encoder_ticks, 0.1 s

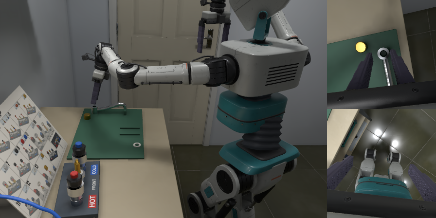R joints 133 6 -86 90 -47 97 -92, 303 40 361, 0 0 -100, 0 -100 0, 128. L joints 74 57 -67 66 66 -91 67, 554 528 85, 10 20 -97, 87 -49 -1, 41. Torso joints 332. Base. Camera -692 910 685, 76 -48 -45, -51 -86 6
3556,2120,1073,3070,1509,3157,1003,128,2892,2701,1283,2804,2799,1018,2810,41,332,0,0,2048

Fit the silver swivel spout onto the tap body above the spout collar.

3556,2120,1073,3071,1509,3157,1003,128,2877,2699,1283,2808,2790,1041,2826,41,332,0,0,2048
